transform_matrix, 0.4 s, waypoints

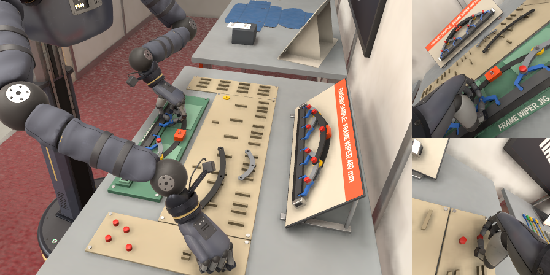R 690 -364 -1, 0 0 -100, 97 -25 0, 2, tips 18 34 106, 18 58 108, 6 45 63, -10 42 56, -22 42 51. L 351 54 17, -1 -3 -100, -99 -14 1, 4, tips 17 -33 105, 18 -60 108, 6 -45 63, -10 -43 56, -22 -42 51. Camera 865 -792 658, -34 74 -58, 90 43 2
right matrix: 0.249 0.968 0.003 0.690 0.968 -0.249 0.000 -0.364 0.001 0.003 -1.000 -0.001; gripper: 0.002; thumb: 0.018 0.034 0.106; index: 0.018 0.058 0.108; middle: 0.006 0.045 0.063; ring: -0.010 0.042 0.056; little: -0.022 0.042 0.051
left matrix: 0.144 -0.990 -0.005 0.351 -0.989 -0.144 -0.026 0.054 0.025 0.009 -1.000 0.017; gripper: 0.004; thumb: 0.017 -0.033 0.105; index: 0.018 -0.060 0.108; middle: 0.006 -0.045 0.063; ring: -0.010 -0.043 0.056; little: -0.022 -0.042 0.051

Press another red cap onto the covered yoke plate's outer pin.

right matrix: 0.250 0.968 0.003 0.691 0.968 -0.250 0.000 -0.363 0.001 0.002 -1.000 -0.002; gripper: 0.000; thumb: 0.019 0.037 0.104; index: 0.020 0.053 0.105; little: -0.021 0.041 0.051
left matrix: 0.138 -0.990 0.028 0.351 -0.990 -0.139 -0.018 0.054 0.022 -0.025 -0.999 0.029; gripper: 0.001; thumb: 0.017 -0.037 0.104; index: 0.020 -0.052 0.104; little: -0.021 -0.042 0.051
